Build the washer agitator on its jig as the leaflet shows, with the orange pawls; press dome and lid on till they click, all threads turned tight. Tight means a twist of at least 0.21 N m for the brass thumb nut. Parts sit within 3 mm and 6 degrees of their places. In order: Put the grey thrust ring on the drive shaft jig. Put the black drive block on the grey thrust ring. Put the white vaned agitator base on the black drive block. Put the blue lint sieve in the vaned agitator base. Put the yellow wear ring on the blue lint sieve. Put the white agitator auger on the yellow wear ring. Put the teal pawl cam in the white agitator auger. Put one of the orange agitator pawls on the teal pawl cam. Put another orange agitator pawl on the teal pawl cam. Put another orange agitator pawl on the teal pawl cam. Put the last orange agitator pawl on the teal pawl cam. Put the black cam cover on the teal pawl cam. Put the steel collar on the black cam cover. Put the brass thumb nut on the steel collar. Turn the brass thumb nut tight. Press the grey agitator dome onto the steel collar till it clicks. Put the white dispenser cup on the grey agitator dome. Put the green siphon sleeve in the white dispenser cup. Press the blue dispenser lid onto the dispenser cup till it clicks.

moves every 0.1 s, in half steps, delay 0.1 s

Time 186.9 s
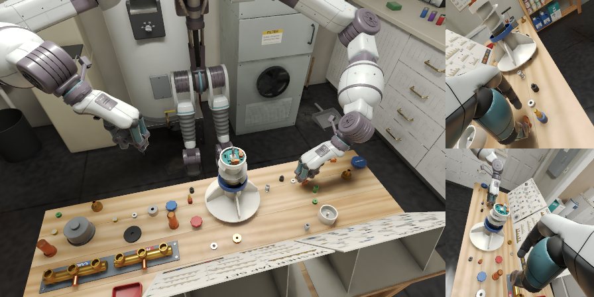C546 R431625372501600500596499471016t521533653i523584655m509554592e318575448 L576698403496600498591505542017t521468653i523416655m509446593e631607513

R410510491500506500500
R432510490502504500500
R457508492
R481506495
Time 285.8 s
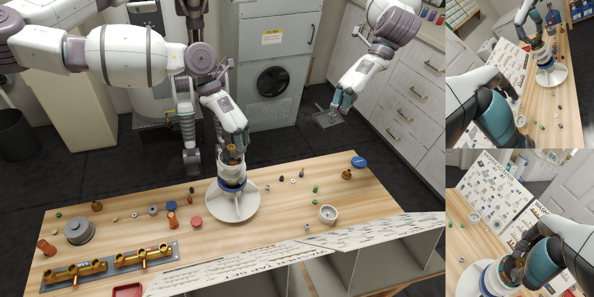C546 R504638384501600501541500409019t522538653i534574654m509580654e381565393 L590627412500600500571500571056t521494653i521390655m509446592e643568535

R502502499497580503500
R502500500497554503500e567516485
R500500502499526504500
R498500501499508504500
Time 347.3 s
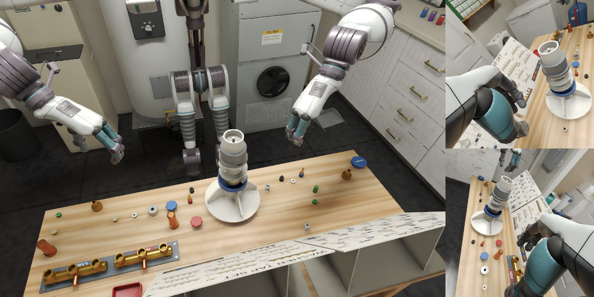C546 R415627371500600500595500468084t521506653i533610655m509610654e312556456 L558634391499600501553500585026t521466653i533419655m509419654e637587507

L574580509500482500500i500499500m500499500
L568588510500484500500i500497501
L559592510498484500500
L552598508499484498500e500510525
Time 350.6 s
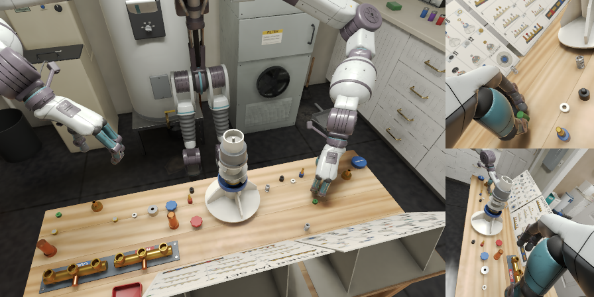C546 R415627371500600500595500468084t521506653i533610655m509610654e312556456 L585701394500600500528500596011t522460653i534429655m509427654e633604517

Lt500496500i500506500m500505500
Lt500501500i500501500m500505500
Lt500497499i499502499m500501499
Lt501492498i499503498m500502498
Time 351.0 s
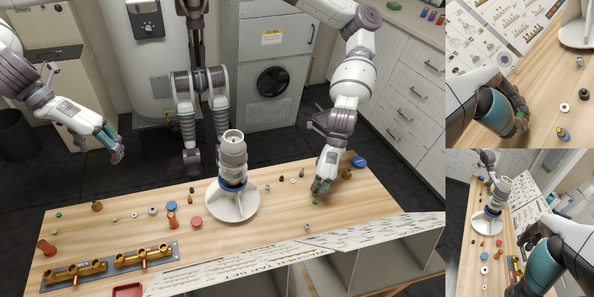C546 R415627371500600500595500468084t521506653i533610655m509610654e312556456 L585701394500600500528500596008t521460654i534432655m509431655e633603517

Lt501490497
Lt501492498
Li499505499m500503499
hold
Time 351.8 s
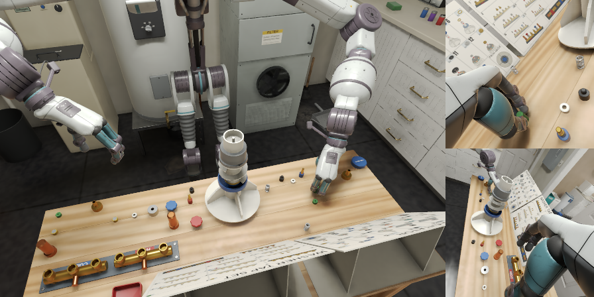C546 R415627371500600500595500468084t521506653i533610655m509610654e312556456 L585701394500600500528500596006t522457653i534432655m509431654e633603517

L494458499500502500500
L486450499t501492498i499505498m499504498
L470434497500506500500
L454420493500508500500
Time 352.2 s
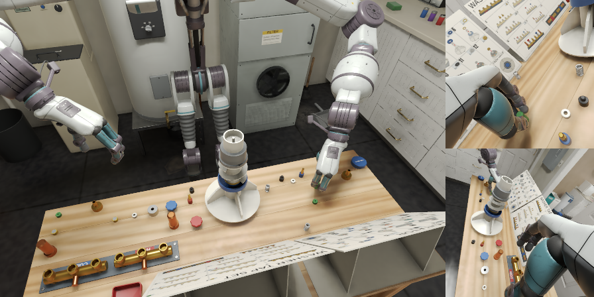C546 R415627371500600500595500468084t521506653i533610655m509610654e312556456 L583693394500600500529500596006t522457653i534432655m509431654e634600518

L442412492500510500500t501492498
L438410491502512500500t501491498i498506498
L436410491502514500500t501490498
L434408491501514502500t501490497
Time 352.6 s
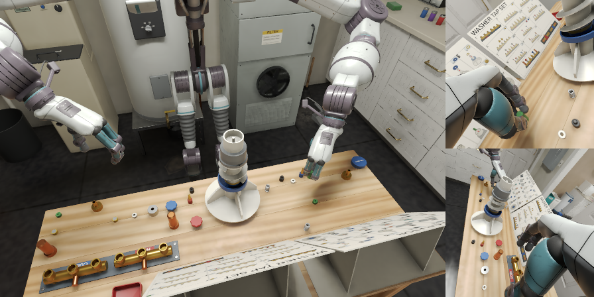C546 R415627371500600500595500468084t521506653i533610655m509610654e312556456 L570672393500600500537500593005t521457653i534432655m509432654e635596514

L434410491500514502500
L434412491500516500500e498486456
L432412492502516500500
L430412492502518500500
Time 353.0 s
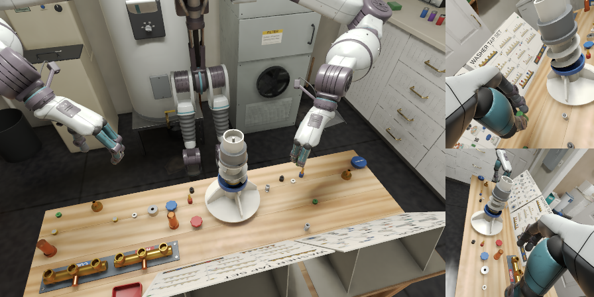C546 R415627371500600500595500468084t521506653i533610655m509610654e312556456 L558655391500600499546501589004t521456653i534432655m509431654e635594508

L431412490500518500500
L431414490500516500500
L429416489502516500500
L427416489502516500500
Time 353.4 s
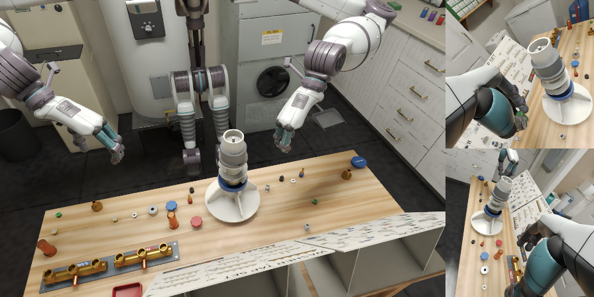C546 R415627371500600500595500468084t521506653i533610655m509610654e312556456 L541634389500600500558500582004t521456653i534432655m509431654e631593492

L425418488502516500500e475484424
L422420490500514502500i498508497e471480423
L420422489500514502500
L418430491502512500500
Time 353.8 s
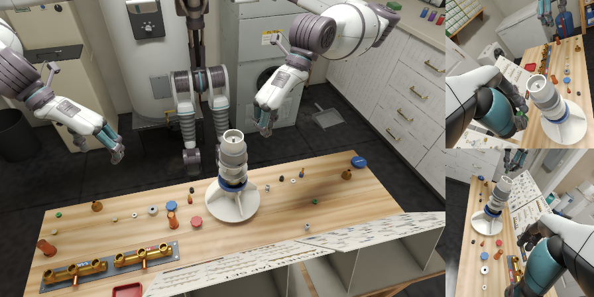C546 R415627371500600500595500468084t521506653i533610655m509610654e312556456 L525617387500600500567500575004t521456653i534432655m509431654e625589476

L414446488500512500500
L414470488500510500500
L440510492500506500500
L472540497
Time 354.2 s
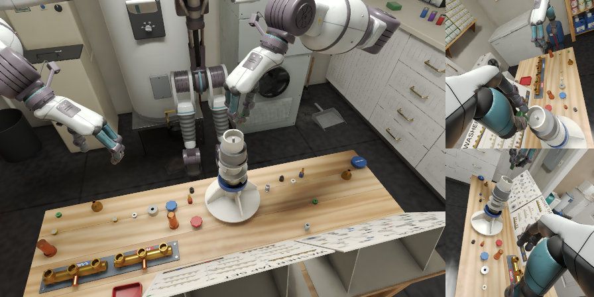C546 R414627371500600500595500468084t521506653i533610655m509610654e312556456 L507608384500600500572500569004t521456653i534432655m509431654e616589461

L496550501500502502500
L503540503
L504522501
hold
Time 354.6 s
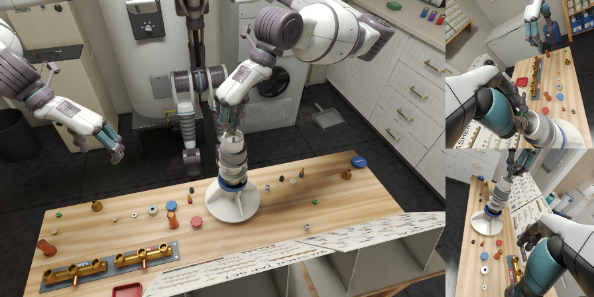C546 R415627371500600500595500468084t521506653i533610655m509610654e312556456 L505617384500600500573500568004t521456653i534432655m509431654e615594463

hold
hold
hold
L502504500t503491497m500503499
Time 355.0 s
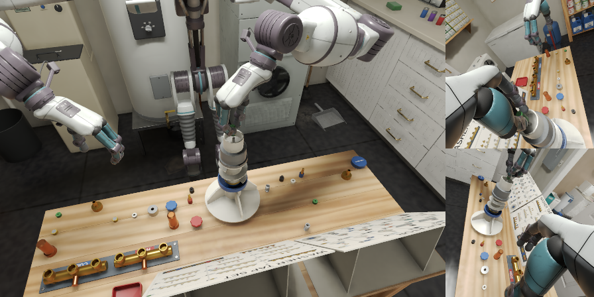C546 R414627371500600500595500468084t521506653i533610655m509610654e312556456 L505617384500600500573500568004t521456653i534432655m509431654e615594463

L502508499
L502510499501500502500
L500510500
L500510500
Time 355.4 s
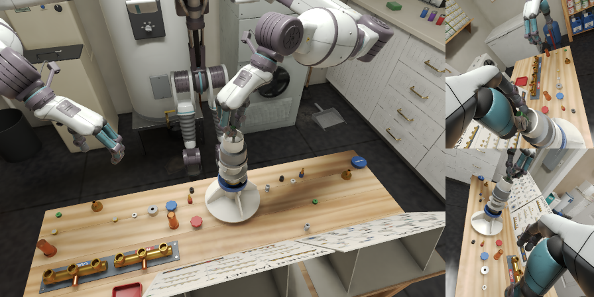C546 R415627371500600500595500468084t521506653i533610655m509610654e312556456 L506618384499600501573500568004t521457653i534432655m509432654e616594464

L500510500
L500510500
L500510500
L500510500
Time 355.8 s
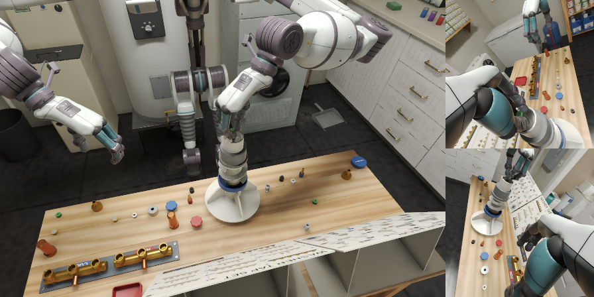C546 R415627371500600500595500468084t521506653i533610655m509610654e312556456 L506621384498600501573501568004t521457653i534432655m509432654e616596464

L500510500
L500510500
L500510500
L500512500
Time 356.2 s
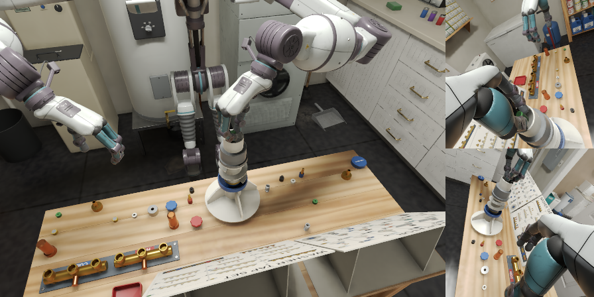C546 R415627371500600500595500468084t521506653i533610655m509610654e312556456 L506623384498600501573501568004t521457653i534432655m509432654e616597465

L500510500
L500506500
L500500500
hold
hold
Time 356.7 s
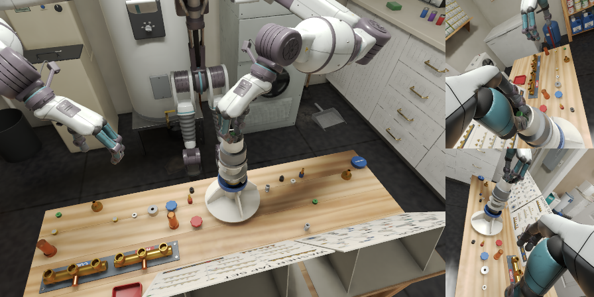C546 R415627371500600500595500468084t521506653i533610655m509610654e312556456 L506624384498600501573501568004t521457652i534433655m509432654e616597465

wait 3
Lt501493499i499506498m500502500
Lt500498500i500502500m500501500
Lt500501500i500499500m500499500
hold
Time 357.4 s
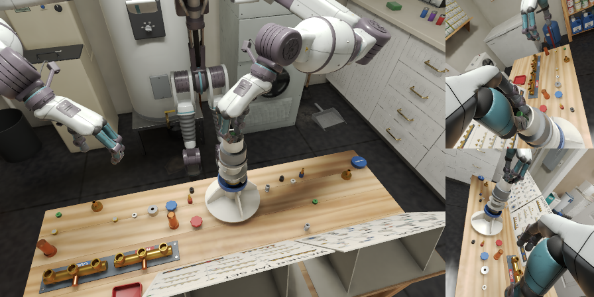C546 R415627371500600500595500468084t521506653i533610655m509610654e312556456 L506624384498600501573501568005t521457653i534433655m509432654e616597465

Li499498500m500498500
Lt500501500m500498500
Lt500503500i500497500m500496500
Lt500504500i500497500
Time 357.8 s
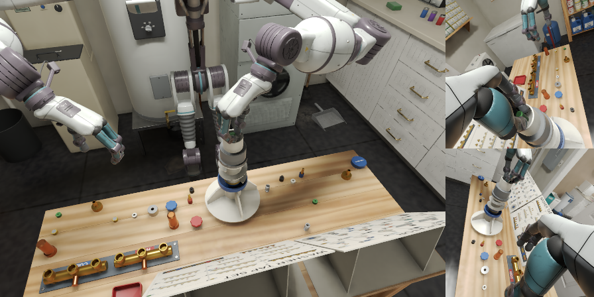C546 R415627371500600500595500468084t521506653i533610655m509610654e312556456 L506624384498600501573501568007t521457653i533431655m508430654e616597465

Lt501505500m500496500
Li500497500m500496501
L500500500t501505501
L500484500t501506501i501497500
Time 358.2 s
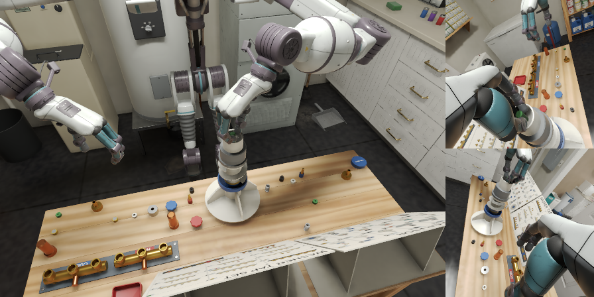C546 R415627371500600500595500468084t521506653i533610655m509610654e312556456 L506624384498600501573501568009t521458652i533430655m508429653e616597465

L500466500m500496502
L500450498t500503501
L504444501t500502500i500494500m500496500
L516450504500498500500t500505501i500491500m501493500
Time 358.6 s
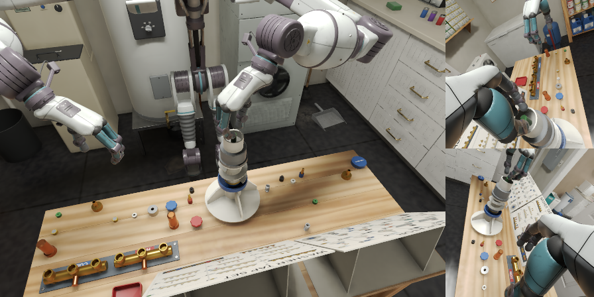C546 R415627371500600500595500468084t521506653i533610655m509610654e312556456 L506618384498600501573501568018t522464653i534427655m508425655e616595464

L533468510500494500500t500508500i500489500m501490500
L559500518500490500500t500510500i500489500m500489500
L582530528500486500500t500511500i500489500m500489500
L593546532500482500500t500512500i500489500m500489500
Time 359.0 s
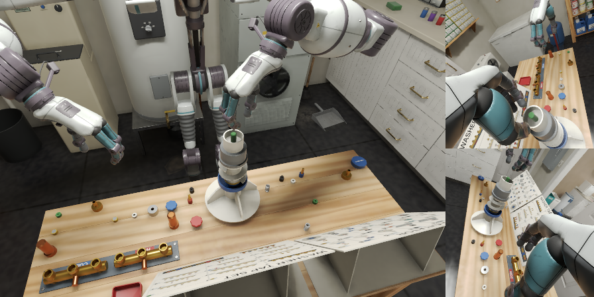C546 R414628371501600500595500468084t521506653i533610655m509610654e312556456 L515612387499600500569501572039t522472653i534414655m509414654e623591473

L593548532500478500500t500512500i500489500m500489500
L589550532502476500500t500512500i500489500m500489500e546488599
L588552529502476499500t500509500i500491500m500491500
L588554529500474498500t500504500
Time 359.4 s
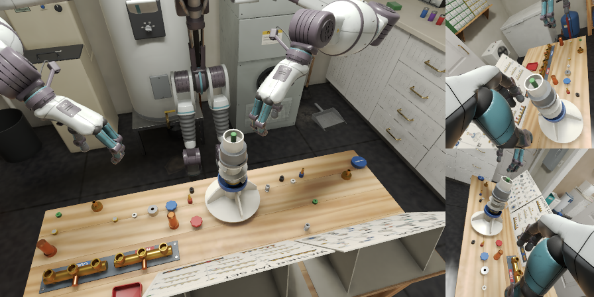C546 R415627371500600500595500468084t521506653i533610655m509610654e312556456 L535623394498600500557501582067t522487653i534400655m509400654e633590494

L588556529500474500500
L589554532500472500500t500499500
L590554530500470498500
L588554529500470498500
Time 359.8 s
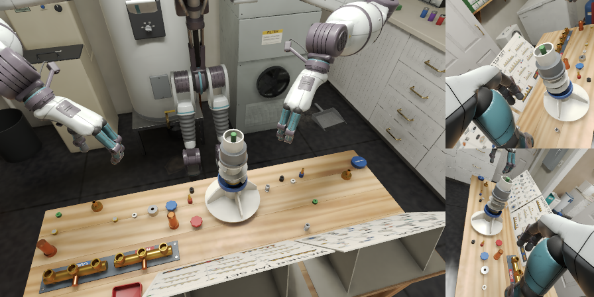C546 R415627371501600500595500468084t521506653i533610655m509610654e312556456 L551633399498600500541501591072t521489653i534396655m509396654e637587509

L588554529500470498500
L588556529500470498500
L586556529498468500500
L588556529498468500500
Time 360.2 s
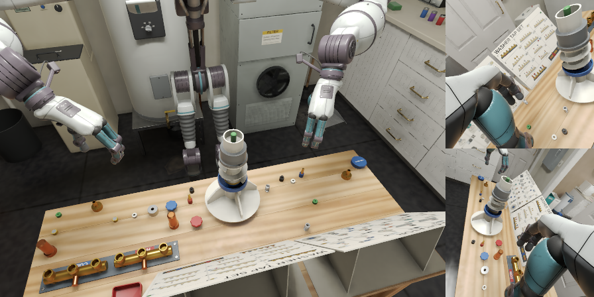C546 R414627371501600500595500468084t521506653i533610655m509610654e312556456 L572646406499600500517500599072t521488653i534396655m509396654e641580529

L587556531500470498500
L585558531500470498500
L586558529500470498500
L586558529500470498500
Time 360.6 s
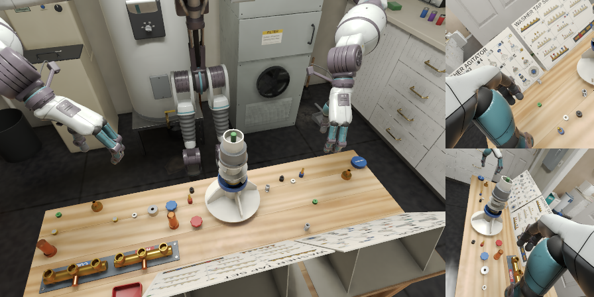C546 R415627371500600500595500468084t521506653i533610655m509610654e312556456 L591658413499600500494500600072t521488653i534396655m509396654e642574539

L586558529500472498500
L586560529500472498500
L584560528500474500500
L584560528500476500500
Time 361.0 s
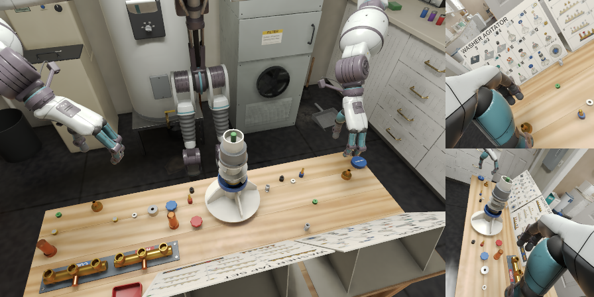C546 R415627371500600500595500468084t521506653i533610655m509610654e312556456 L607669418500600500476500597072t521488653i534396655m509396654e642572543

L584562528500478498500
L582564528500480498500
L578564527500482498500
L565562522500484498500e499512496
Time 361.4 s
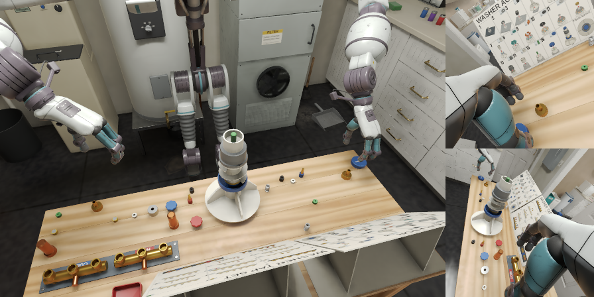C546 R415627371500600500595500468084t521506653i533610655m509610654e312556456 L627684425499600500459499591072t521488653i534396655m509396654e641572545

L547558517499490498500e498518491
L525548508499494498500e498520491
L505538503500498500500
L499520498
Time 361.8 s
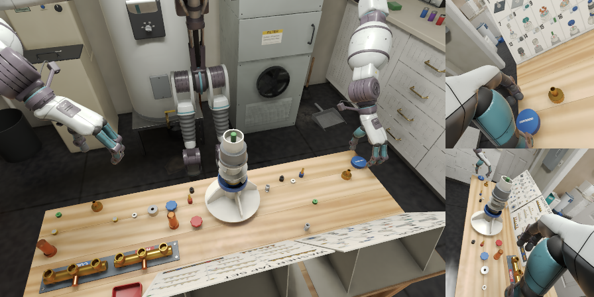C546 R415627371500600500595500468084t521506653i533610655m509610654e312556456 L636696428500600500452500588072t521488653i534396655m509396654e641576544

hold
hold
hold
L503506503
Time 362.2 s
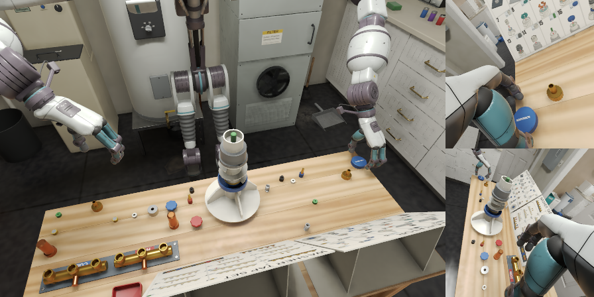C546 R415627371500600500595500468084t521506653i533610655m509610654e312556456 L636697427500600500453500588072t521488653i534396655m509396654e641576543

L505516503500500498500
L503522503
L500522500
L500520500
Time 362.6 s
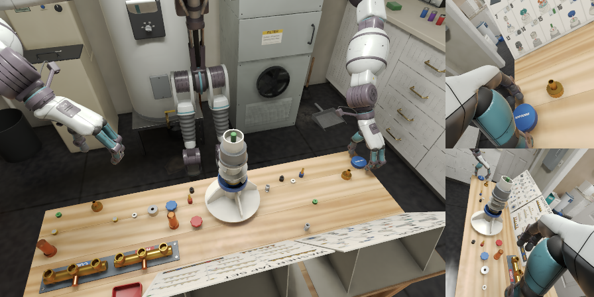C546 R415627371500600500595500468084t521506653i533610655m509610654e312556456 L637701428500600500453500588072t521488653i534396655m509396654e641579543

L500518500
hold
hold
hold
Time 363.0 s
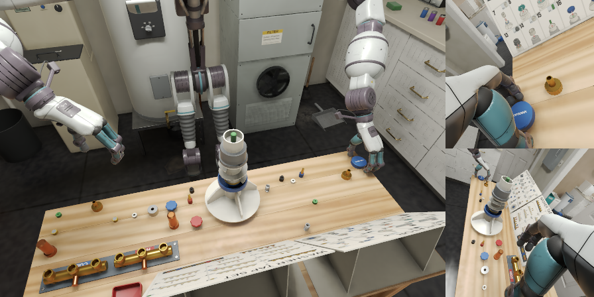C546 R415627371500600500595500468084t521506653i533610655m509610654e312556456 L637703428501600500453500588072t521488653i534396655m509396654e640580542

Lt500496500i500504500m500503500
Lt500494500i500505500m500505500
Li500505500m500505500
Lt500495500i500505500m500505500
Lt500496500i500505500m500505500
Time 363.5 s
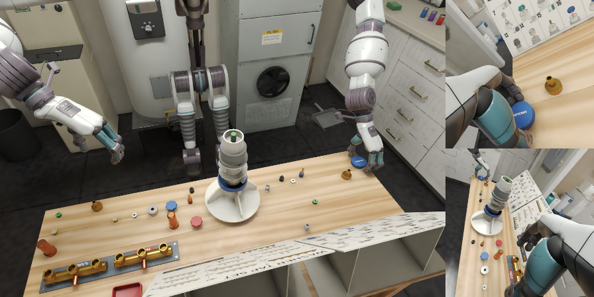C546 R415627371500600500595500468084t521506653i533610655m509610654e312556456 L637703428501600500453500588062t522483653i534401655m509401655e640580542

Li500505500m500505500
Lt500496500i500505500m500505500
Li500505500m500505500
Lt500501500i499500500m500505500
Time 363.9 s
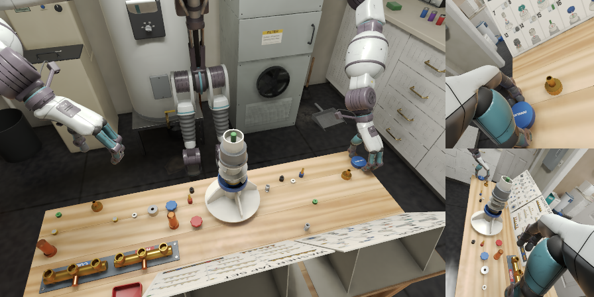C546 R415627371500600500595500468084t521506653i533610655m509610654e312556456 L637703428501600500453500588054t522480653i534406655m509406655e640580542

Lt500497500i499501500m500501500
Lt500492499i499503499m500502499
Lt501487499i500505499m500503499
Lt501489499
Lt501489499i500506500m500505499
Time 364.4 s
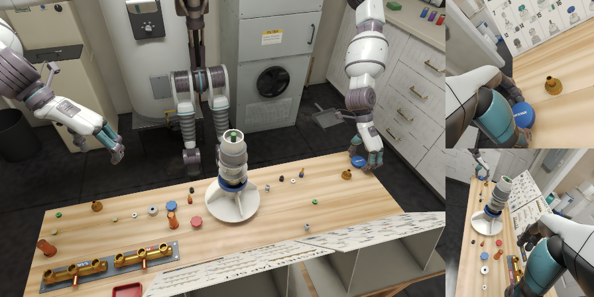C546 R415627371500600500595500468084t521506653i533610655m509610654e312556456 L637703428501600500453500588052t522479653i534407654m509407655e640580542

hold
Li499507499
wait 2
L500488500
L500472500
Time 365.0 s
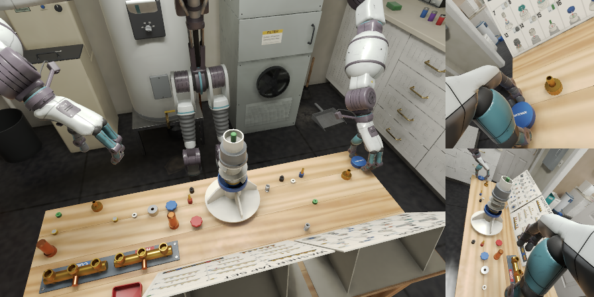C546 R415627371500600500595500468084t521506653i533610655m509610654e312556456 L637703428501600500453500588051t522479653i534408655m509408655e640580542

L498460500500502500500
L492454498500504500500
L477438492500508500500
L462424485500512500500
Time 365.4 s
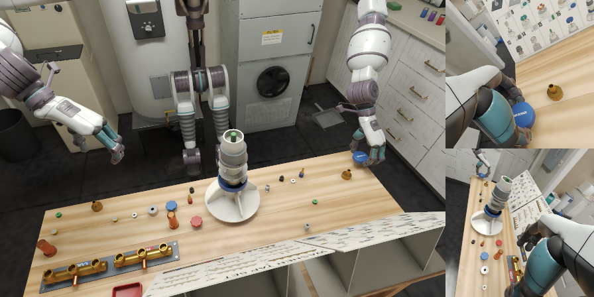C546 R415627371500600500595500468084t521506653i533610655m509610654e312556456 L635692427501600500455500590051t521479653i534408655m509408655e641573545

L445420481500516500500
L433424478501518502500
L426426474501522502500
L424428474500524500500
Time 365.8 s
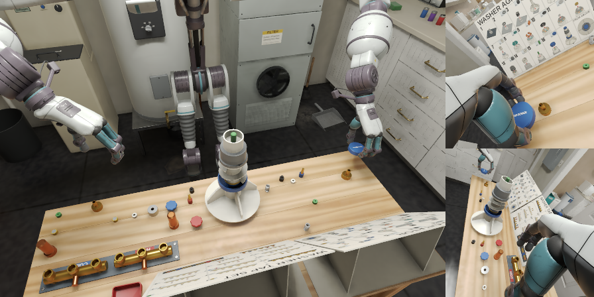C546 R414627371500600500595500468084t521506653i533610655m509610654e312556456 L623678423501600500466500594051t521479653i534408655m509408655e642569546

L420432473500524500500
L418436472501526502500
L416438472501528502500
L414438471500528502500
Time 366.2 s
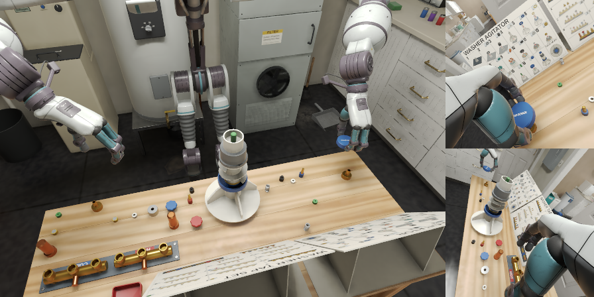C546 R415627371500600500595500468084t521506653i533610655m509610654e312556456 L606663418501600500484500599051t521479653i534408655m509408655e642568544

L412442471500528500500
L415442469500528500500
L413444469500530502500e499524454
L413444469500530502500
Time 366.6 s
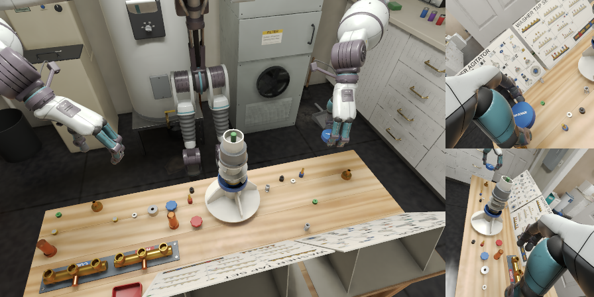C546 R415627371500600500595500468084t521506653i533610655m509610654e312556456 L587651411501600500505500600051t521479653i534408655m509408655e642573538

L410446470502530500500
L410448470502530500500
L411448468500530502500
L409448468500530502500
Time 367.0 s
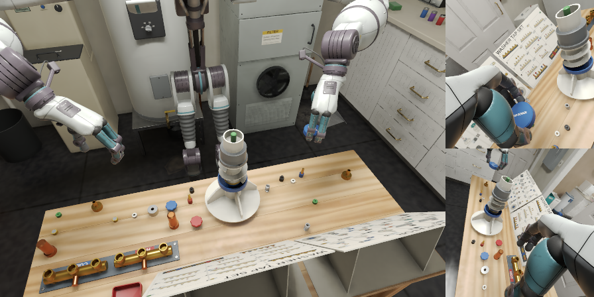C546 R415627371500600500595500468084t521506653i533610655m509610654e312556456 L568639405501600500527500596051t522479653i534408655m509408655e641580526

L408450470500530500500
L408452470500528500500
L407452468501526502500e475524406
L407452468501526502500e470518400
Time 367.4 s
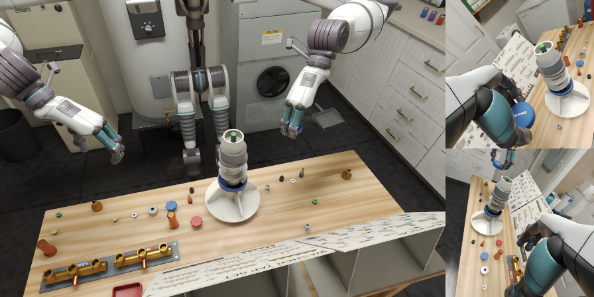C546 R415627371500600500595500468084t521506653i533610655m509610654e312556456 L546627398500600500549500587051t522479653i534408655m509408655e636589503

L409454468500524500500e464516399
L407456469500524500500e460516400
L405456469500522502500e454510399
L405458467500520502500
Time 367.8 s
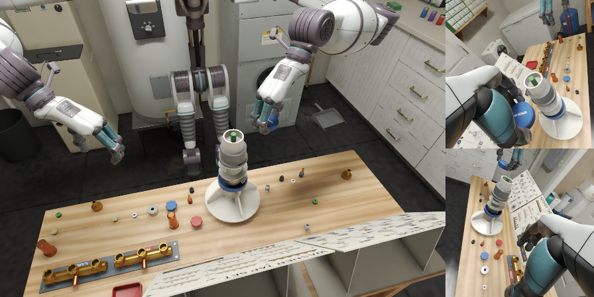C546 R415627371500600500595500468084t521506653i533610655m509610654e312556456 L526617391500600500564500577051t521479653i534408655m509408655e627592481

L407464468500518500500
L412470471498516500500
L433492478498510500500
L458514486500506502500
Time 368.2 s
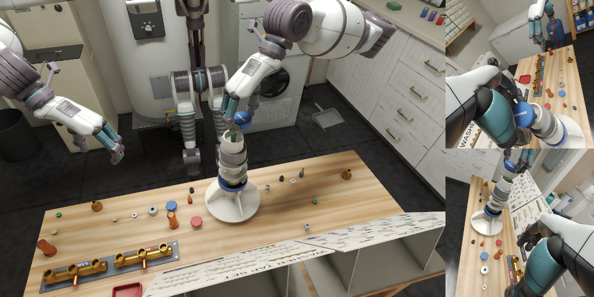C546 R414627370500600500595500468084t521506653i533610655m509610654e312556456 L508612385501600500572500569051t521479653i534408655m509408655e616593463

L481528493
L496530499
L501520502
hold
